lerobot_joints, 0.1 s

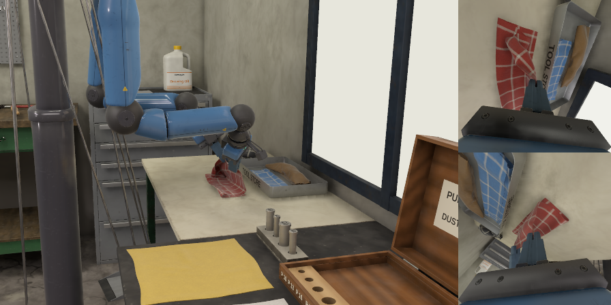R joints -1 -7 101 37 -87 -136, 409 -77 893, 9 60 -79, -66 -56 -50, 2. L joints -35 -16 110 -18 -64 -56, 414 61 890, 56 -5 -83, 83 -6 56, 2. Torso joints 786. Base. Camera -31 -1522 1289, 27 93 -23, 96 -28 1
{"right_j1.pos": -0.7, "right_j2.pos": -7.5, "right_j3.pos": 101.4, "right_j4.pos": 37.1, "right_j5.pos": -87.4, "right_j6.pos": -135.6, "right_grip.pos": 2, "left_j1.pos": -34.6, "left_j2.pos": -16.1, "left_j3.pos": 109.8, "left_j4.pos": -17.9, "left_j5.pos": -64.5, "left_j6.pos": -56.3, "left_grip.pos": 2, "t1.pos": 786.2, "forward.pos": 0.0, "left.pos": 0.0, "turn_left.pos": 0.0}

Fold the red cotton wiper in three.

{"right_j1.pos": -0.7, "right_j2.pos": -7.5, "right_j3.pos": 101.6, "right_j4.pos": 36.6, "right_j5.pos": -87.6, "right_j6.pos": -135.4, "right_grip.pos": 0, "left_j1.pos": -33.0, "left_j2.pos": -16.4, "left_j3.pos": 110.3, "left_j4.pos": -17.1, "left_j5.pos": -64.7, "left_j6.pos": -57.6, "left_grip.pos": 6, "t1.pos": 786.2, "forward.pos": 0.0, "left.pos": 0.0, "turn_left.pos": 0.0}
